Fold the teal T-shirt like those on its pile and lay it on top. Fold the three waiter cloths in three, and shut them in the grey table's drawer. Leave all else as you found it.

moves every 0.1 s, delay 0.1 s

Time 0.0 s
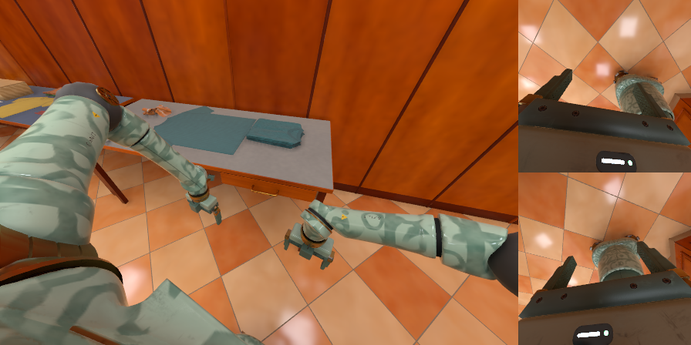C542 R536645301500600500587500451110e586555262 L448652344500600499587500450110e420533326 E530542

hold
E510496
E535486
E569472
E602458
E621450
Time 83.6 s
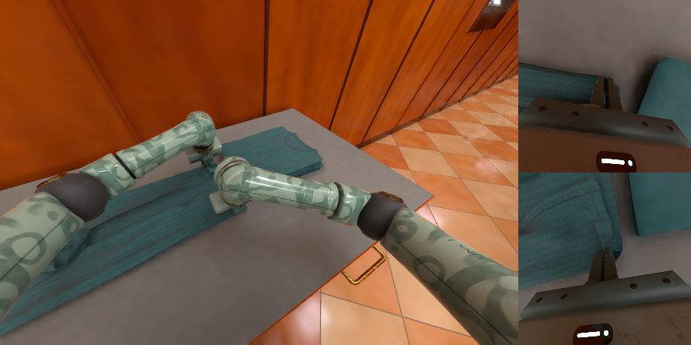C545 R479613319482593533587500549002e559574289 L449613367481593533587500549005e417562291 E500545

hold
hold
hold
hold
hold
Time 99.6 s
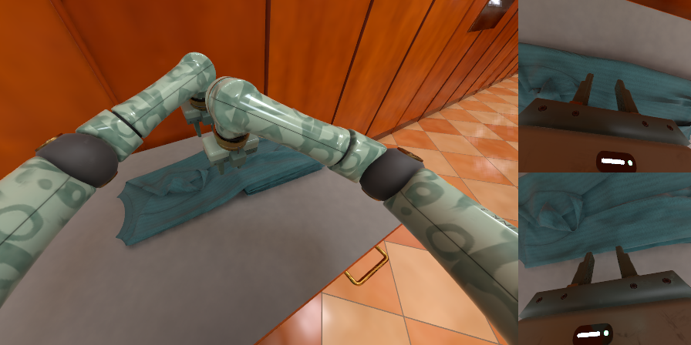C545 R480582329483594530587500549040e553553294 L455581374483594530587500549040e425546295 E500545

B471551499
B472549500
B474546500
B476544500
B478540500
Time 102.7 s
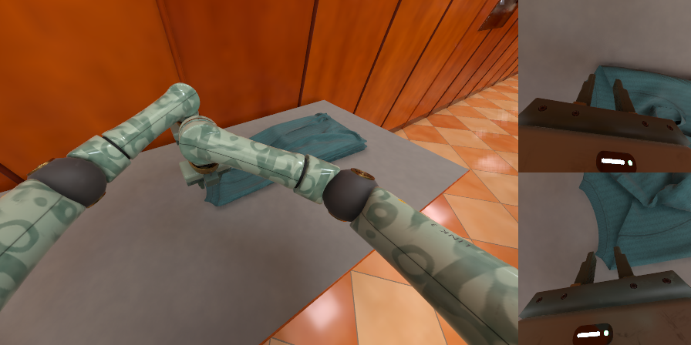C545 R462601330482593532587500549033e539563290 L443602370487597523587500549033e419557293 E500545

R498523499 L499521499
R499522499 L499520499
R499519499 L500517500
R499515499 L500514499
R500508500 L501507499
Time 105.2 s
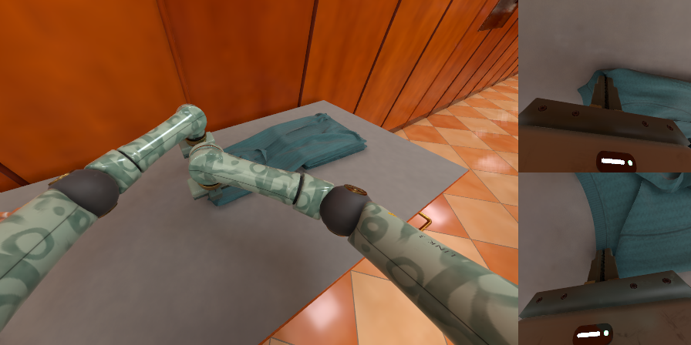C545 R462613331482593533587500549000e541569289 L445613371488597523587500549000e422561293 E500545

L502502501
hold
L501502500
hold
hold
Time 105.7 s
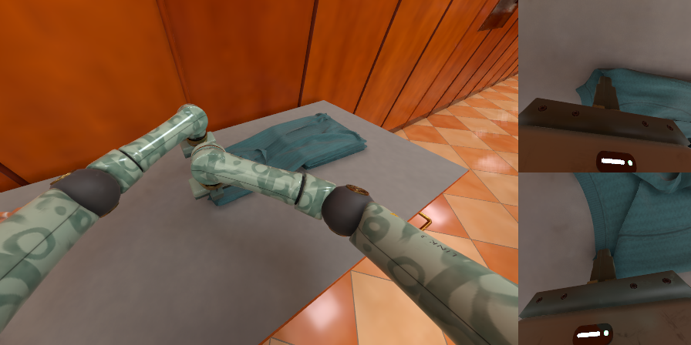C545 R463613331481592533587500549000e541569289 L445613371487596523587500549000e423561293 E500545

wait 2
R502499501 L501499500
R502496501 L501497500
R502494501 L500494500
R501492500500500500510 L500492500500499500510
R502493499500500499509 L500492499500500500509
R503495498500501499528 L501495499500500499518
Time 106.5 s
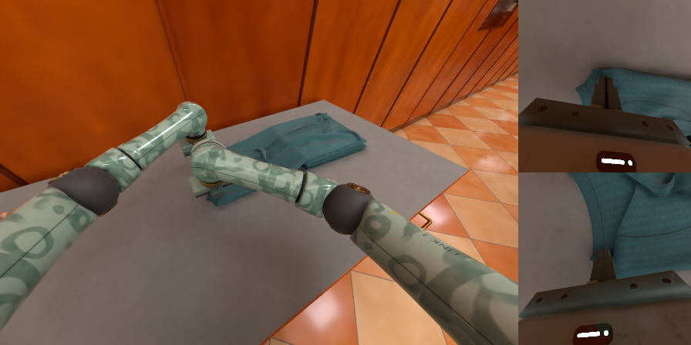C545 R463611332481593533587500549010e542567289 L445611371487597523587500549009e423560293 E500545

R506497496501501499500 L500497499501500499500
R508498495501501498531 L500497499501501498518
R509499495501501498500 L501498499501501498500
R508499496
R505499497501500499500 L501500499501500499500
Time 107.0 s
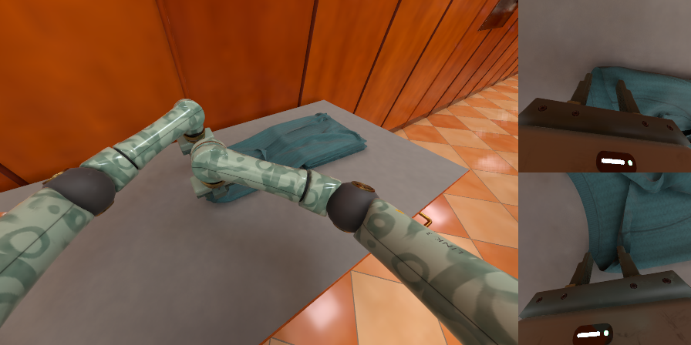C545 R467609330484593534588497548044e545568290 L445609371490597524588497548044e421561292 E500545

hold
hold
R500500500
R500500500 L500499500
R496500499
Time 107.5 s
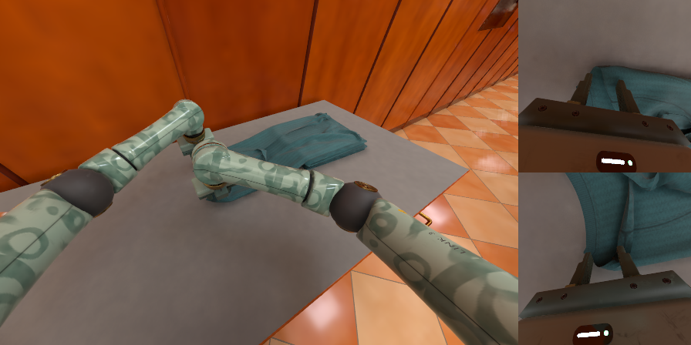C545 R468609329485593535588496548044e545568290 L445609371491596525587496548044e420561292 E500545

R492499497
R488498496
R487497496
R489497497
R491495497
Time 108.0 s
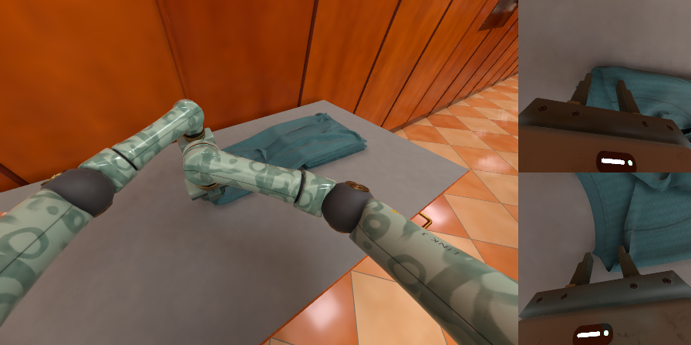C545 R462609328485593535588496548044e540567289 L445609371491596525587496548044e420561292 E500545

R495492498
R498488498
R501486499
R502485499
R504490500
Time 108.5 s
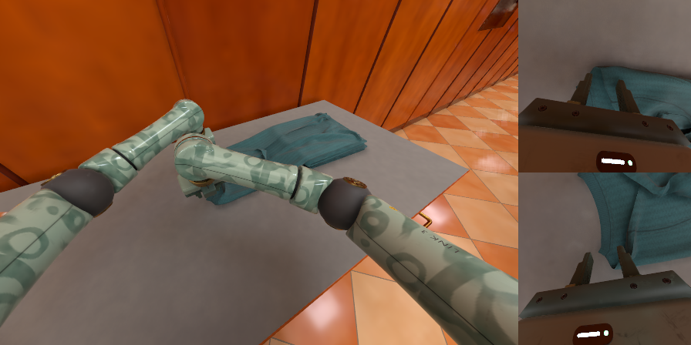C545 R461603328485592535588496548044e539564290 L445609371491596525587496548044e420561292 E500545

R506496501
R509500502
R511501502
R511502503
R509503503
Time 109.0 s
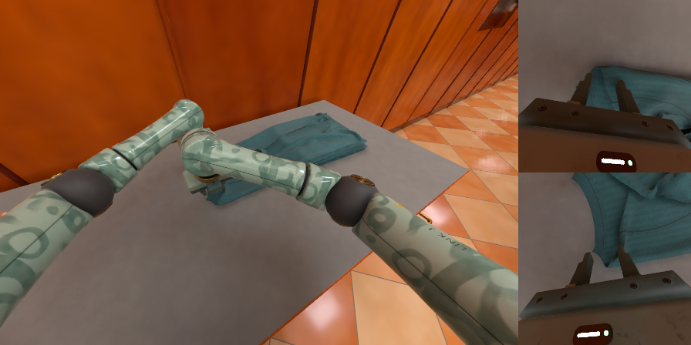C545 R466603329485592535588496548044e543564291 L445609371491596525587496548044e420561292 E500545

hold
R502500500
hold
hold
R501502500 L501500500
R502504501 L503500500
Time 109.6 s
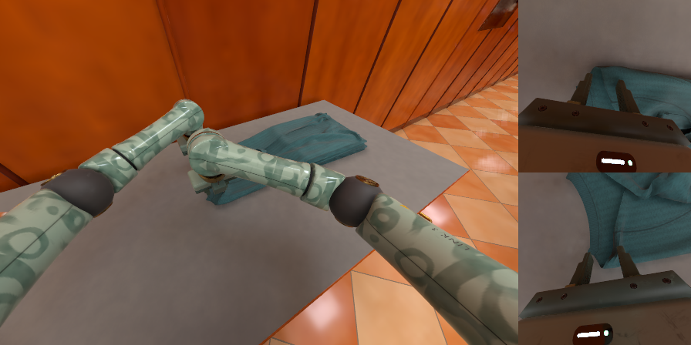C545 R467603330485592535588496548044e544565291 L445610371491596525587496548044e420561292 E500545

R503506501 L504501500
R503507502 L504501500
R502508501 L502502500
R502509501 L501502500
R501510500 L501503499
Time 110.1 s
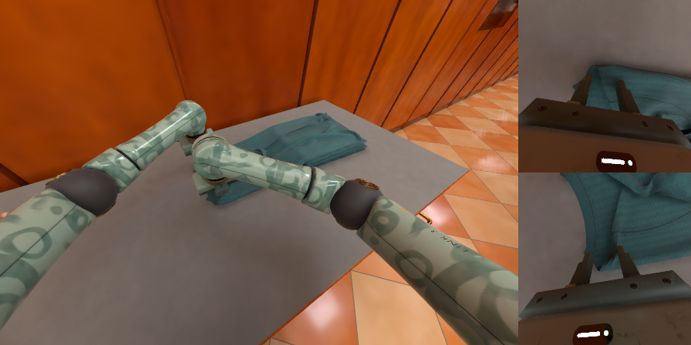C545 R468608330485593535588496548044e545567290 L447611372491596525587496548044e422561292 E500545

R501510500 L501504499
R500509499 L500504499
R500508499 L500504500
R500507499 L500503500
R500506500 L500503499
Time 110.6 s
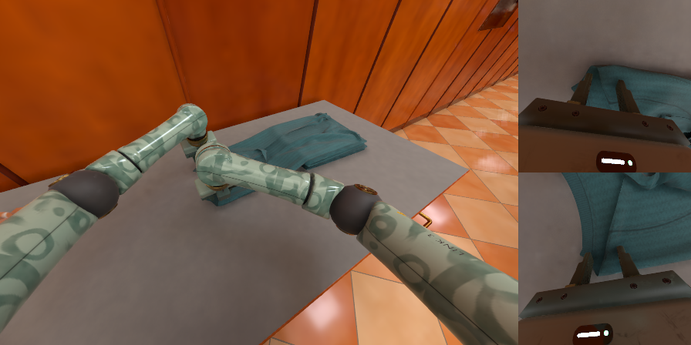C545 R468612330485593535588496548044e545570289 L447613372491596525588496548044e422562292 E500545

hold
hold
L500502500
hold
R500502500499500500495 L500502500499500500496
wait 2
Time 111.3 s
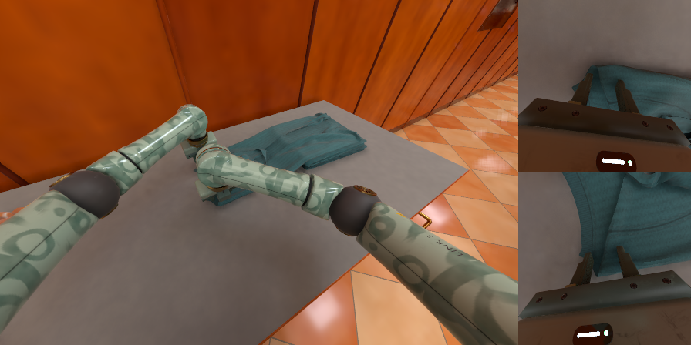C545 R468613331485593535588496548039e545570289 L447613372491597525587496548040e422562293 E500545

hold
R500502499500500500495 L499502499500500500495
hold
L499502499
hold
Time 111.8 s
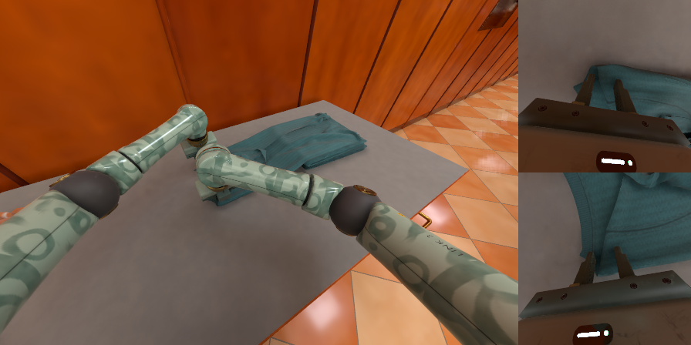C545 R468613331485592535588496548035e545570289 L447613372491596525587496548035e422562292 E500545

R499502499499500501496 L499502500500500501495
hold
L499502499
hold
R499502499499500500495 L499502499499500500496
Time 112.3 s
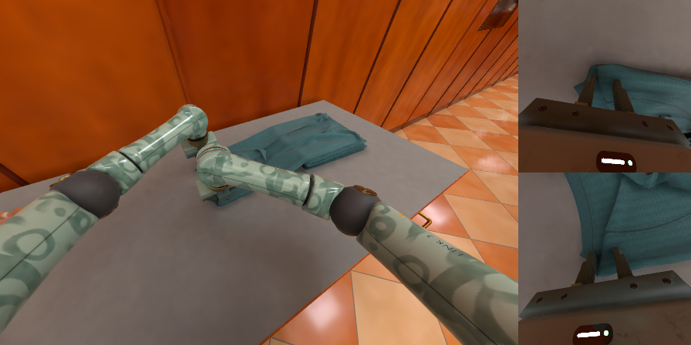C545 R468613331485592535588496548031e545570289 L447613372491596525588496548030e422562292 E500545

hold
hold
hold
R499502499500500500495 L499502499500500500495
hold
hold
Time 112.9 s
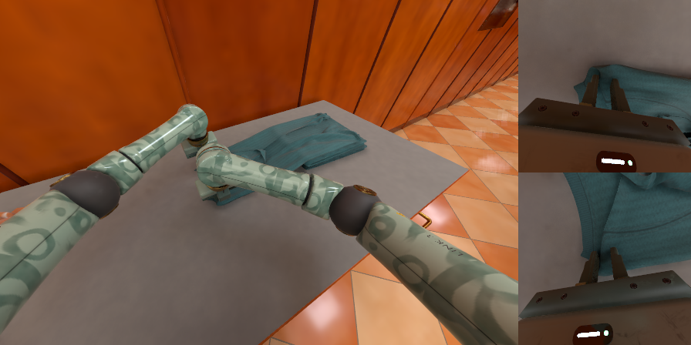C545 R469613331486592535588495548022e545570289 L447613372491596525588495548022e422562292 E500545

hold
R499502499499500501495 L498502499499500501495
hold
hold
hold
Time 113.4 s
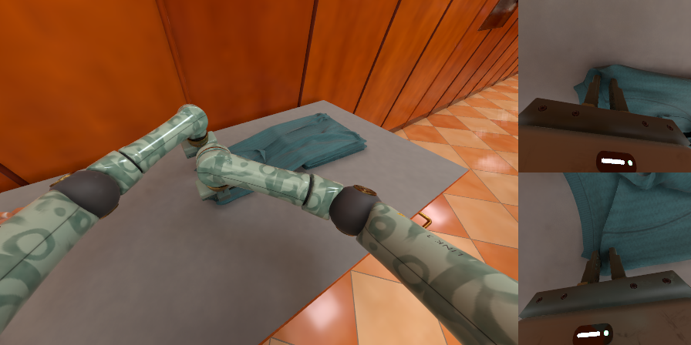C545 R468613331485592535588496548018e545570289 L447613372491596525588496548018e422562292 E500545

R499502499500500500495 L498502500500500500495
hold
hold
hold
R499503499499500501496 L499502499500500501497
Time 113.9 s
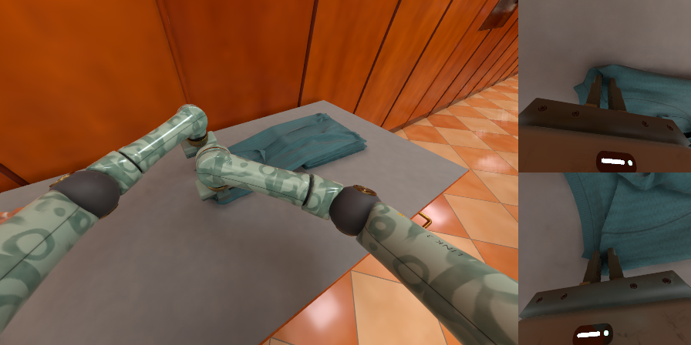C545 R469613331486592536588495547013e545570289 L447613372491596525588495548013e422562292 E500545

L499502499500500501497
L499502499499500500497
L499502500499500500500
R499503499499500500497
hold
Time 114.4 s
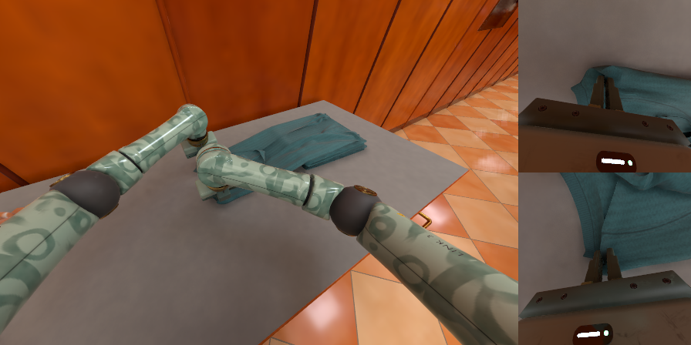C545 R469613331485592535588496547005e545570289 L447613372491596525588496548005e422562292 E500545

hold
hold
L498502499500500500495
hold
hold
hold
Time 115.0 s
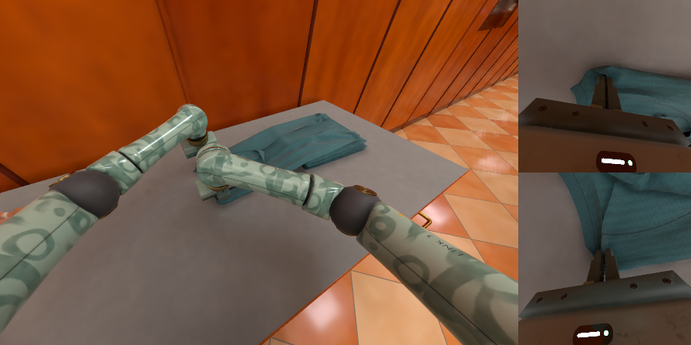C545 R469613331485592535588496547005e545570289 L447613372491596525588495548002e422562292 E500545

hold
hold
hold
hold
hold
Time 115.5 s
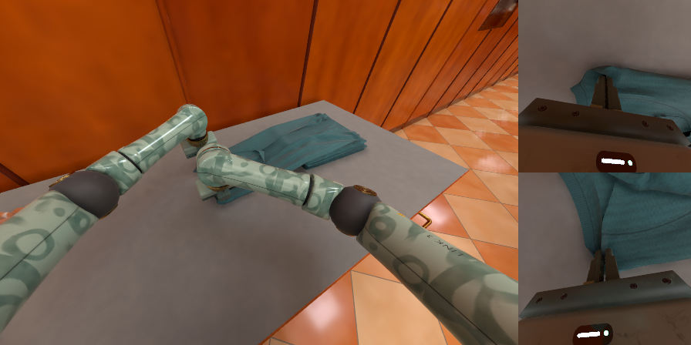C545 R468613331485592535588496547005e545570289 L447613372491596525588495548002e422562292 E500545

hold
hold
hold
hold
hold
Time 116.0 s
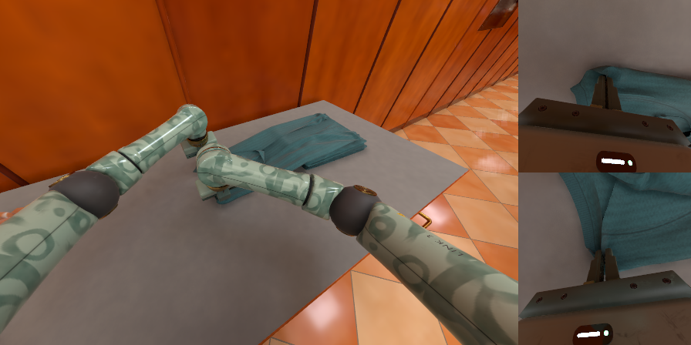C545 R468613331485592535588496547005e545570289 L447613372491596525588495548002e422562292 E500545

hold
hold
hold
hold
hold
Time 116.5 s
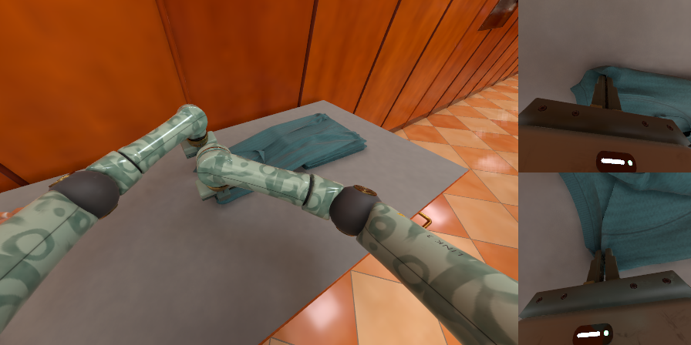C545 R468613331485592535588496547005e545570289 L447613372491596525588495548002e422562292 E500545

hold
hold
hold
hold
hold
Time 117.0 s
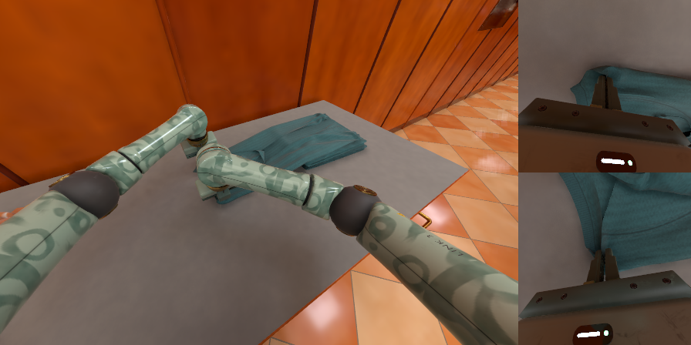C545 R468613331485592535588496547005e545570289 L447613372491596525588495548002e422562292 E500545

hold
hold
hold
hold
hold
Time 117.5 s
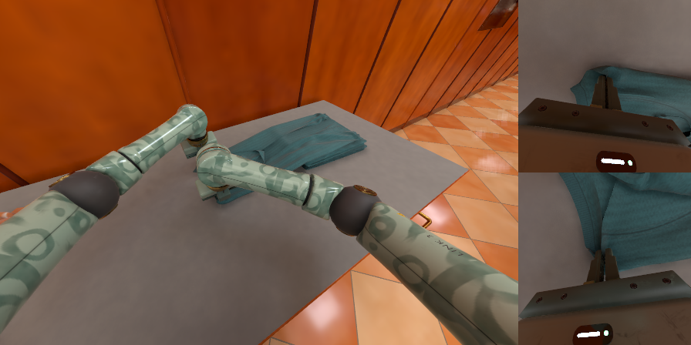C545 R468613331485592535588496547005e545570289 L447613372491596525588495548002e422562292 E500545

hold
hold
hold
hold
hold
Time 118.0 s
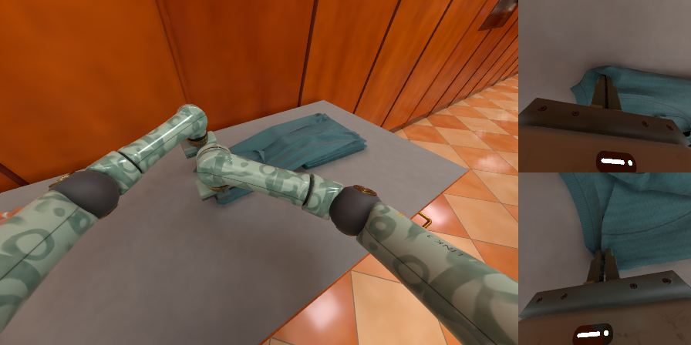C545 R468613331485592535588496547005e545570289 L447613372491596525588495548002e422562292 E500545

hold
hold
hold
hold
hold
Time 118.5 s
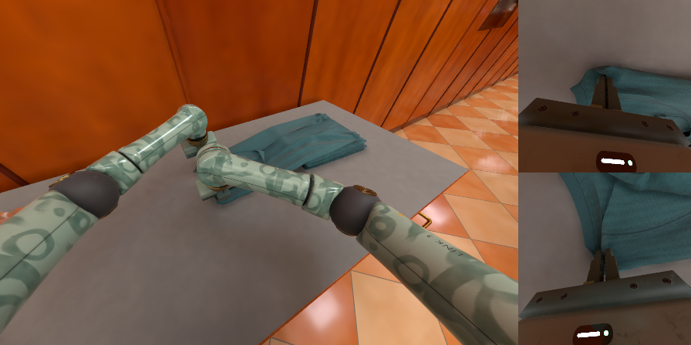C545 R468613331485592535588496547005e545570289 L447613372491596525588495548002e422562292 E500545

hold
hold
hold
hold
hold
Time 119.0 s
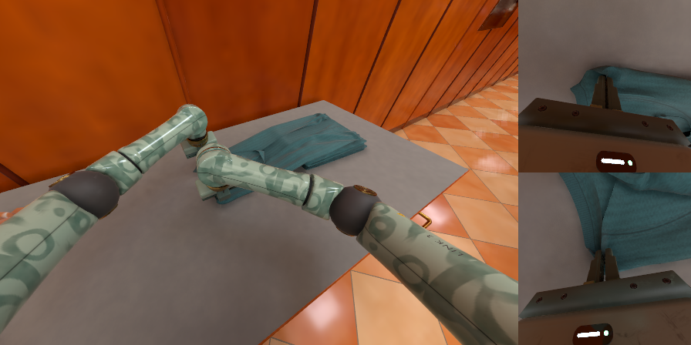C545 R468613331485592535588496547005e545570289 L447613372491596525588495548002e422562292 E500545

hold
hold
hold
hold
hold
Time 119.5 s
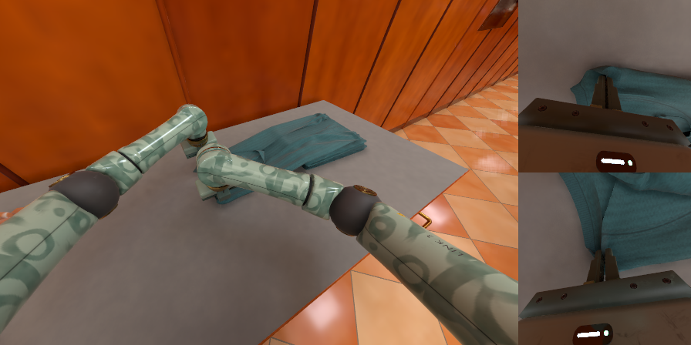C545 R468613331485592535588496547005e545570289 L447613372491596525588495548002e422562292 E500545

hold
hold
hold
hold
hold
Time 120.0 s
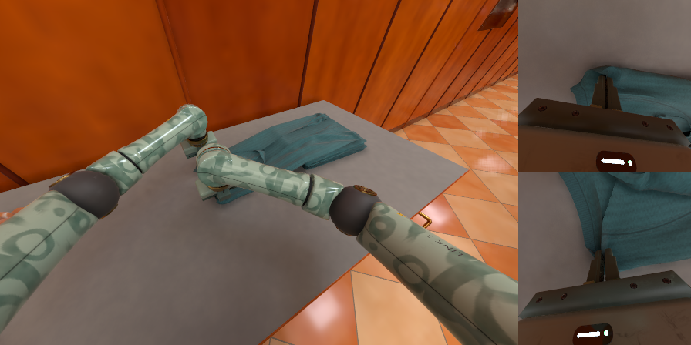C545 R468613331485592535588496547005e545570289 L447613372491596525588495548002e422562292 E500545

hold
hold
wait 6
L498502499499500501510
L498501499499500501520
L500500500
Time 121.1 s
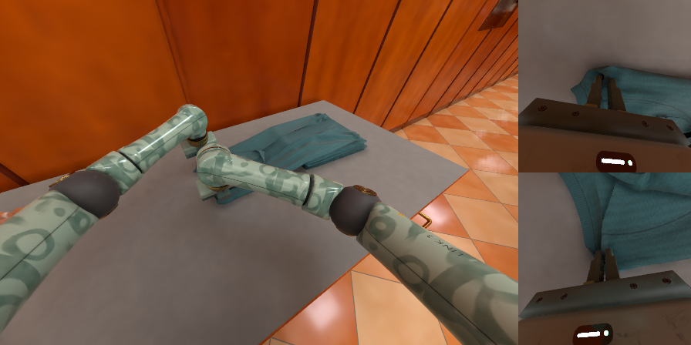C545 R469613331485592535588496547005e545570289 L447613371491596525588496548022e422562292 E500545

L500500500500500500511
L500500500
L500501500500500500511
hold
L500500500
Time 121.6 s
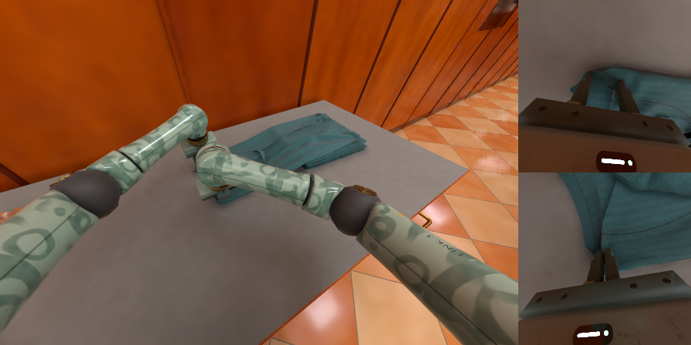C545 R469613331485592535588496547005e545570289 L447613372490596525588496548044e422562292 E500545

L500496500
L499493499501500500500
L499490498502500501500
L498489497
L498489496502500502500
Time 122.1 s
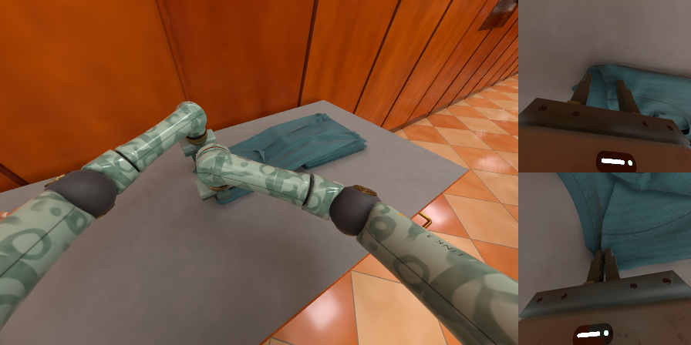C545 R469613331485592535588496547005e545570289 L447609371490596526588496548044e420561292 E500545

L497492495502499502500
L497495492502499502500e487499496
L497497490502500502500
L496497490502500502500
L497499491502500501500
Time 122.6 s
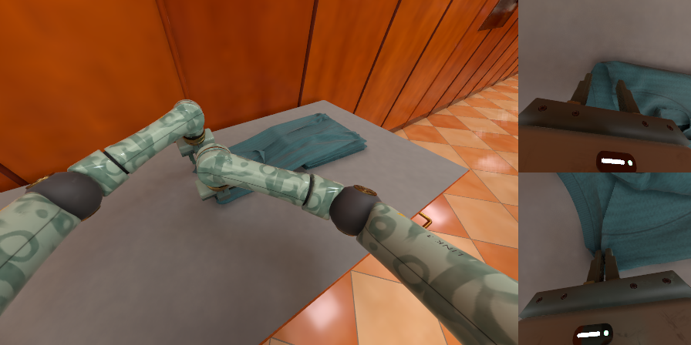C545 R469613331485592535588496547005e545570289 L445606367486594530588498548044e414562290 E500545

L498500494501500501500
hold
hold
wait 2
L501501499499500499497
L502503498498500499500
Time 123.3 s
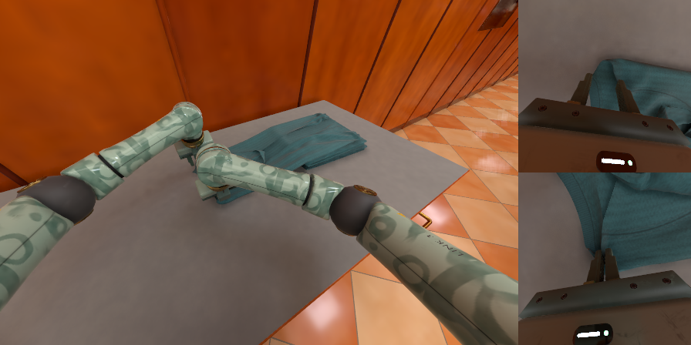C545 R469613331485592535588496547005e545570289 L445606365485594531588498548044e412562289 E500545

L502506497498500499500
L501507496498500499500
L501508497498500499500
L501508498498500499500
L501509499
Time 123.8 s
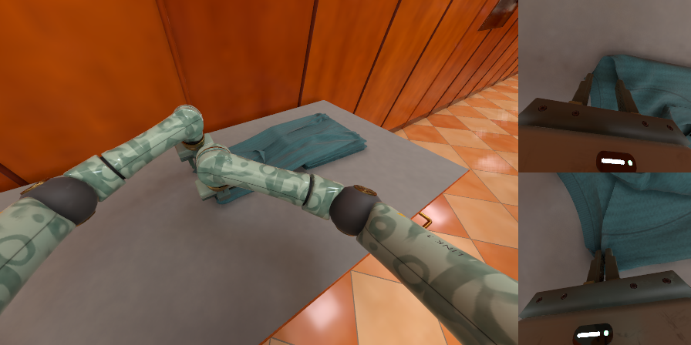C545 R469613331485592535588496547005e545570289 L446610364487595527588498548041e413564289 E500545

L500508499
L499507500
L500506500
hold
hold
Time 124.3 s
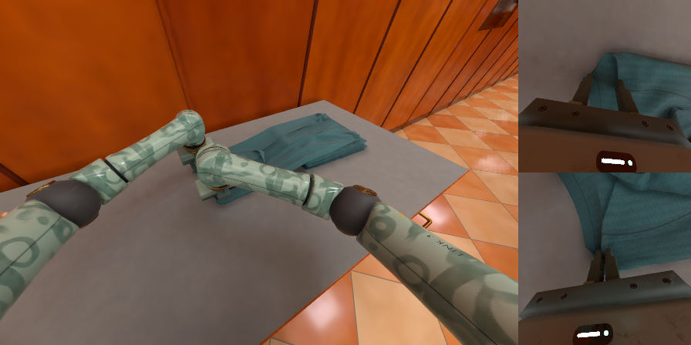C545 R469613331485592535588496547005e545570289 L446613364487595527587498548041e413565289 E500545

L500503500500500500494
hold
hold
hold
L500503500499500500496
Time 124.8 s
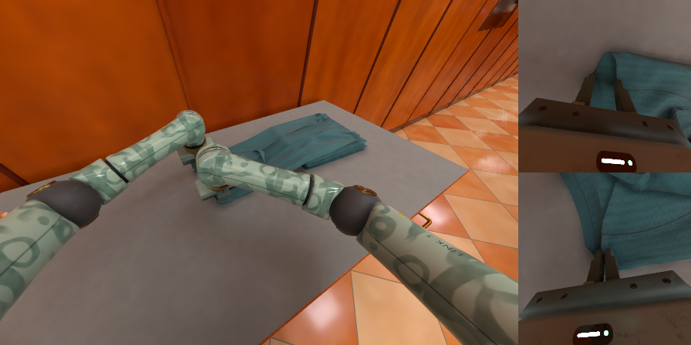C545 R469613331485592535588496547005e545570289 L446613364487595527587498548035e413565289 E500545

hold
hold
L500502500500500500495
hold
hold
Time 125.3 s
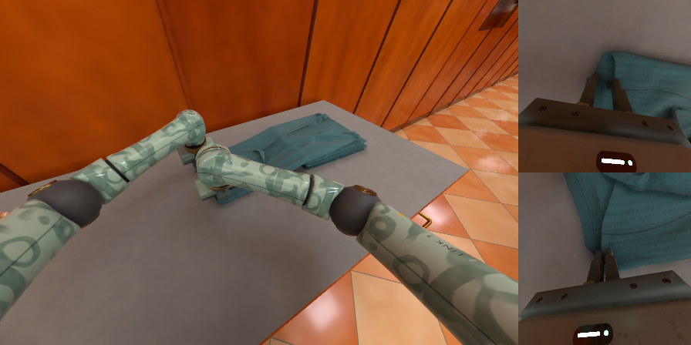C545 R468613331485592535588496547005e545570289 L446613364487596527587499549027e414565289 E500545

L500503500500500500495
hold
hold
L500503500500500500496
hold
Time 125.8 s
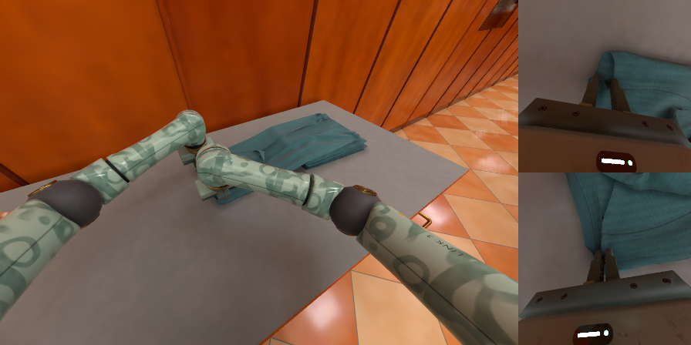C545 R469613331485592535588496547005e545570289 L446613364487595527587498549018e414565289 E500545

hold
L500503500499500500494
hold
hold
L500503500500500500497
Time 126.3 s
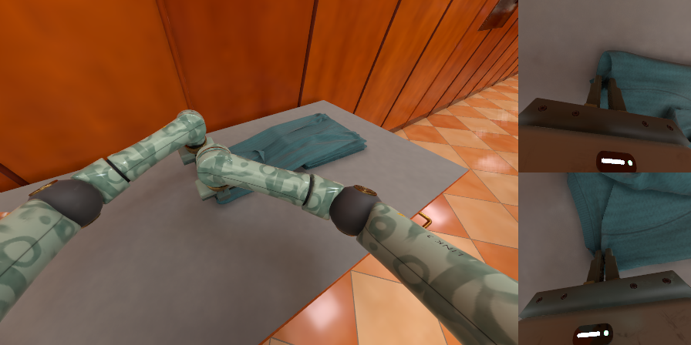C545 R468613331485592535588496547005e545570289 L446613364487596527587498549013e414565289 E500545

L500503500500500500497
L500503499500500500497
hold
hold
hold
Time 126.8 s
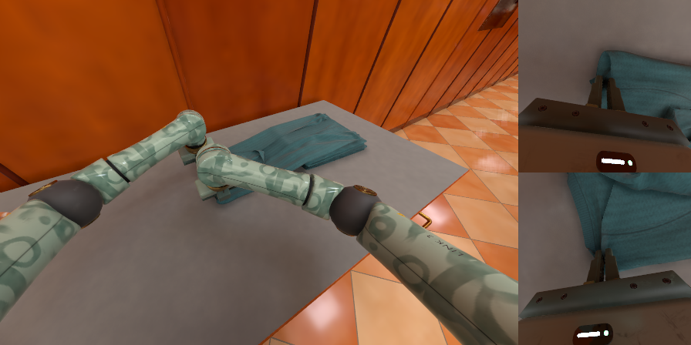C545 R469613331485592535588496547005e545570289 L446613364487595527587498549010e414565289 E500545

hold
L499503500499500500504
L499503500499500500497
L500503500499500500497
hold
